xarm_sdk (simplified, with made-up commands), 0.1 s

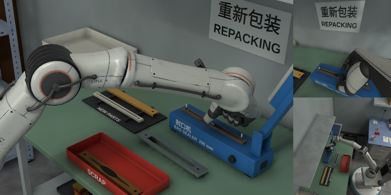R 732 -286 89, 14 53 -84, 97 -24 1, 6, tips 25 46 152, 26 84 154, 9 62 104, -14 57 92, -30 56 83. Base. Camera -336 -787 791, 72 50 -48, 57 -82 0
arm.set_servo_cartesian([732.4, -286.1, 88.9, 179.3, -33.2, 76.5])
arm.set_gripper_position(35)
arm.move_thumb(24.9, 46.3, 152.0)
arm.move_index(25.7, 84.5, 153.7)
arm.move_middle(8.8, 61.7, 103.6)
arm.move_ring(-14.2, 57.4, 92.0)
arm.move_little(-30.4, 55.8, 83.2)
base.move(0.0, 0.0, 0.0)

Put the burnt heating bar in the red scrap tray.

arm.set_gripper_position(93)
arm.move_thumb(24.8, 40.7, 154.7)
arm.move_index(24.6, 92.4, 156.9)
arm.move_middle(8.9, 61.6, 105.8)
arm.move_ring(-13.6, 57.0, 93.8)
arm.move_little(-29.4, 55.4, 85.1)
